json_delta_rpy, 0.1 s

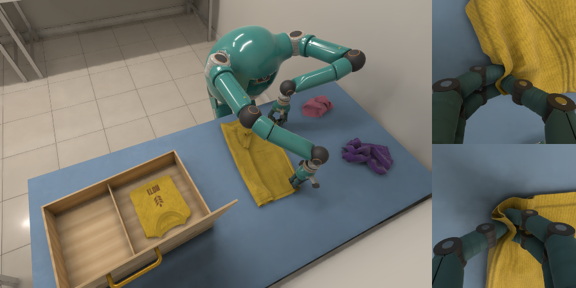R 667 -115 21, 0 -4 -100, -11 -99 4, 0, tips 0 -4 141, 12 7 145, -12 7 144. L 329 8 33, 2 2 -100, -59 -80 -2, 0, tips 0 5 141, 12 -8 144, -12 -8 145. Base. Camera 910 -725 1030, -49 31 -82, 47 88 5

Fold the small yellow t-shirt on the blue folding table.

{"right": {"position": {"x": 0.2, "y": -0.3, "z": 3.8}, "rotation": {"roll": 0.9, "pitch": -0.2, "yaw": 0.1}}, "left": {"position": {"x": 0.0, "y": -2.2, "z": 8.4}, "rotation": {"roll": 0.0, "pitch": 0.0, "yaw": 0.5}}}
